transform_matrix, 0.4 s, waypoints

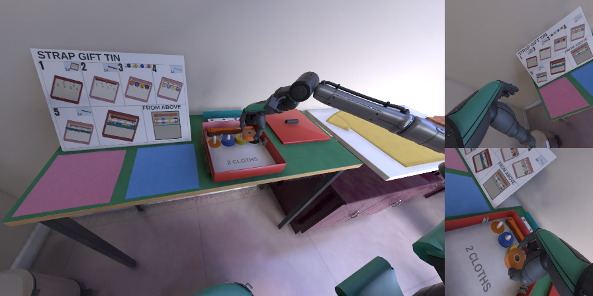R 538 -308 84, 0 0 -100, 93 36 0, 27, tips 15 17 124, 15 74 126, 7 45 63, -10 42 56, -22 42 51. L 462 330 349, 0 0 -100, -100 0 0, 96, tips 15 12 123, 21 -106 124, 4 -106 125, -13 -107 122, -28 -104 102. Base. Head -22 30. Camera 190 -34 397, 65 -33 -68, -37 -93 9
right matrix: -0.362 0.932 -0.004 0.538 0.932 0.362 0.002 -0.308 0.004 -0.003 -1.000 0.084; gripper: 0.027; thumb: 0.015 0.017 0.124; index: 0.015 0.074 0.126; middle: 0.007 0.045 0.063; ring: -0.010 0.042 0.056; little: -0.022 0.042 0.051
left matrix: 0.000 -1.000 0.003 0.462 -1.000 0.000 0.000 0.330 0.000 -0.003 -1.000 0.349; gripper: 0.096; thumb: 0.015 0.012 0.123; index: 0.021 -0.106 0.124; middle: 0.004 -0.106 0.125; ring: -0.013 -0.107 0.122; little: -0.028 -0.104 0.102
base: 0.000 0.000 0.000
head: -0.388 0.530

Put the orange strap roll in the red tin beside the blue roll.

right matrix: -0.257 0.966 -0.004 0.599 0.966 0.257 0.007 -0.197 0.008 -0.002 -1.000 0.077; gripper: 0.012; thumb: 0.016 0.030 0.122; index: 0.016 0.062 0.124; little: -0.022 0.042 0.050
left matrix: 0.000 -1.000 0.002 0.462 -1.000 0.000 -0.001 0.330 0.001 -0.002 -1.000 0.349
